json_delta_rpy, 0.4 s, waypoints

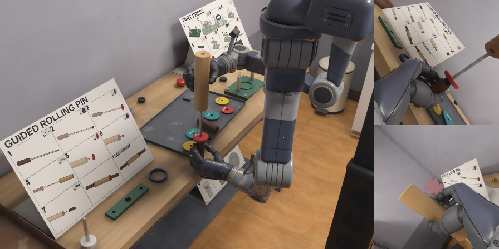R 391 96 310, -56 83 -2, 83 56 7, 37, tips 15 20 124, 22 72 125, 4 72 126, -12 71 122, -28 68 109. L 387 100 67, 88 -45 14, -44 -89 -11, 20, tips 15 -28 124, 21 -64 126, 4 -62 125, -12 -61 121, -28 -59 108. Base. Camera -273 969 904, 52 -64 -57, -77 -64 0

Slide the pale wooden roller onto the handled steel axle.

{"right": {"position": {"x": 0.3, "y": -0.5, "z": -81.9}, "rotation": {"roll": -0.1, "pitch": 0.0, "yaw": 0.0}, "grip": 0.23, "thumb": {"thumb_x": 0.0, "thumb_y": 28.2, "thumb_z": -8.1}, "index": {"index_x": -0.5, "index_y": -15.8, "index_z": -4.0}, "middle": {"middle_x": 0.3, "middle_y": -8.2, "middle_z": -2.3}, "ring": {"ring_x": 0.2, "ring_y": -5.5, "ring_z": -1.8}, "little": {"little_x": 0.0, "little_y": -0.5, "little_z": 0.0}}, "left": {"position": {"x": -0.5, "y": 1.5, "z": -4.6}, "rotation": {"roll": 0.3, "pitch": 0.6, "yaw": 0.0}, "grip": 0.05, "thumb": {"thumb_x": -3.2, "thumb_y": -29.9, "thumb_z": -12.0}, "index": {"index_x": -1.1, "index_y": 18.3, "index_z": -6.1}, "middle": {"middle_x": 0.5, "middle_y": 6.8, "middle_z": -2.8}, "ring": {"ring_x": 0.4, "ring_y": 5.1, "ring_z": -2.0}, "little": {"little_x": 0.6, "little_y": 2.1, "little_z": -0.8}}, "base": {"forward": 0.1, "left": 0.0, "turn_left": 0.0}}
